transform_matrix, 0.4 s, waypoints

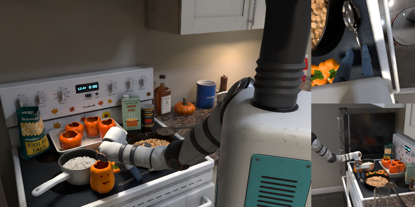R 421 -397 15, -28 -29 -92, -72 70 -1, 28. Camera 126 413 654, 25 -90 -36, -97 -26 0
matrix: -0.641 -0.716 -0.276 0.421 -0.654 0.698 -0.290 -0.397 0.401 -0.005 -0.916 0.015; gripper: 0.028

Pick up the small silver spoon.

matrix: -0.647 -0.710 -0.278 0.421 -0.650 0.704 -0.287 -0.396 0.400 -0.005 -0.917 0.017; gripper: 0.000
